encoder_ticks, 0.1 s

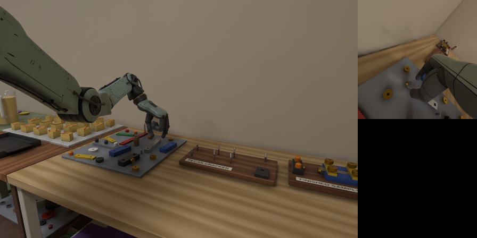R joints -15 48 54 -37 -100 83, 776 66 56, 0 0 -100, 26 -97 0, 18, tips 19 30 149, 20 82 150, 8 53 89, -13 48 79. Torso joints 617. Base. Camera -17 -432 362, 87 43 -24, 44 -90 0
1872,2598,2662,1622,908,2990,18,19,30,149,20,82,150,8,53,89,-13,48,79,617,0,0,2048

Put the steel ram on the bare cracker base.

1868,2567,2735,1615,859,2987,19,20,30,149,20,82,150,8,53,89,-13,48,79,617,0,0,2048
